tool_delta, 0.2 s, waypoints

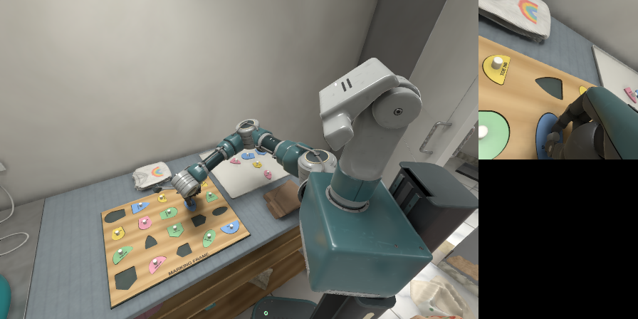R -204 705 638, 2 100 -1, -14 1 99, 3, tips 16 35 124, 16 60 126, 6 45 64, -10 42 57, -22 41 52. Base. Camera 735, 1 60 80, 100 -2 0

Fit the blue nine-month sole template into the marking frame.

R500500500500500500504t500497500i500503500m500500500r500500500l501500500 B500500500
